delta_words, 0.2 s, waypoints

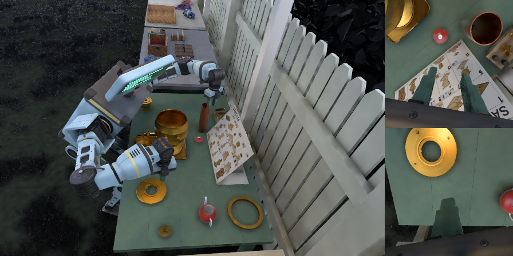R -51 936 674, 0 100 0, 95 0 32, 0. L 194 861 1174, -1 100 0, 72 0 69, 38. Base. Camera 1155, 6 67 74, 100 -9 0

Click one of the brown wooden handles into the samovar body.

R right 1 near 1 tipright 1 L right 20 down 20 away 60 ccw 12 B500500500
